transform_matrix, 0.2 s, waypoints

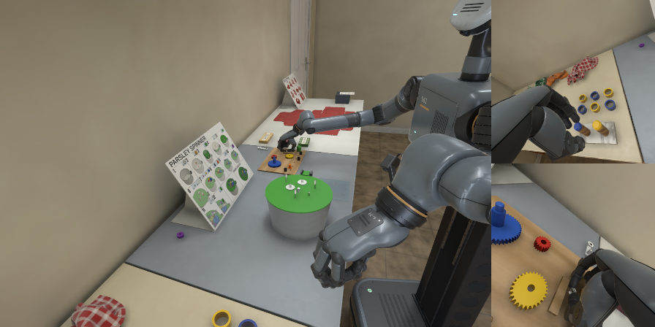R 561 -517 7, 0 0 -100, 95 -31 0, 0, tips 17 34 107, 25 56 109, 6 44 69, -13 40 61. L 475 519 289, -1 -1 -100, -97 -25 1, 23, tips 16 -27 124, 25 -67 125, 6 -67 125, -13 -40 66. Base. Camera 565 835 662, 15 -87 -47, -99 -13 -7
right matrix: 0.305 0.952 -0.002 0.561 0.952 -0.305 0.005 -0.517 0.004 -0.003 -1.000 0.007; gripper: 0.000; thumb: 0.017 0.034 0.107; index: 0.025 0.056 0.109; middle: 0.006 0.044 0.069; ring: -0.013 0.040 0.061
left matrix: 0.254 -0.967 -0.005 0.475 -0.967 -0.253 -0.013 0.519 0.011 0.008 -1.000 0.289; gripper: 0.023; thumb: 0.016 -0.027 0.124; index: 0.025 -0.067 0.125; middle: 0.006 -0.067 0.125; ring: -0.013 -0.040 0.066
base: 0.000 0.000 0.000

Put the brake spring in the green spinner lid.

right matrix: 0.305 0.952 -0.002 0.561 0.952 -0.305 0.005 -0.517 0.004 -0.003 -1.000 0.009; thumb: 0.018 0.037 0.105; index: 0.025 0.053 0.107; middle: 0.006 0.044 0.067; ring: -0.013 0.040 0.059
left thumb: 0.017 -0.027 0.124; ring: -0.013 -0.041 0.066
